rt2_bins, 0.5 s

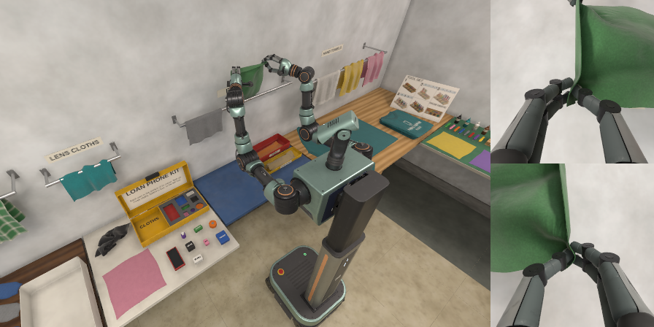R 687 -109 1547, 88 46 13, -14 -1 99, 0, tips 0 -6 146, 12 5 147, -12 5 148. L 680 83 1546, 83 -54 11, 14 1 -99, 0, tips 0 7 147, 12 -6 148, -12 -4 148. Base. Camera -386 718 2072, 62 -39 -69, -55 -83 -3

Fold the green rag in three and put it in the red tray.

0 127 127 156 127 131 128 255 128 128 128 128 128 128 128 128 128 126 128 156 128 130 128 255 128 128 128 128 128 128 128 128 128 128 128 128
